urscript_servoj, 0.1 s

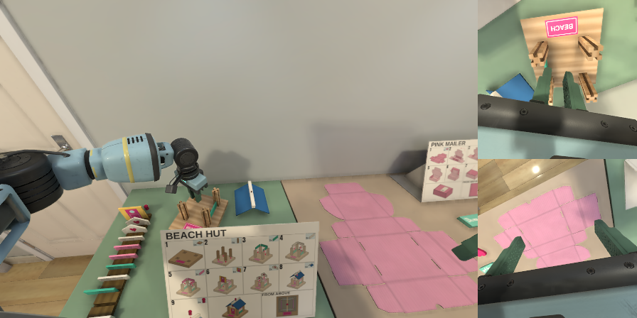R joints 11 80 28 122 92 -112 30, 324 -468 333, 1 0 -100, 1 100 0, 110. L joints 105 37 -100 89 87 -78 22, 530 204 176, 1 0 -100, 52 86 0, 20. Torso joints 469. Base. Head 5 38. Camera 158 7 661, 79 7 -62, 9 -100 0
servoj([0.1931, 1.4001, 0.4812, 2.1350, 1.6054, -1.9553, 0.5246]) # right
rq_move(0) # right
servoj([1.8315, 0.6416, -1.7421, 1.5587, 1.5238, -1.3582, 0.3833]) # left
rq_move(209) # left
set_torso([0.469])
set_base([0.000, 0.000, 0.0000])
set_head([0.0883, 0.6629])

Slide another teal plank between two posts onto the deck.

servoj([0.1920, 1.4002, 0.4800, 2.1347, 1.6040, -1.9547, 0.5240]) # right
servoj([1.8227, 0.7893, -1.7634, 1.6778, 1.5027, -1.3367, 0.2353]) # left
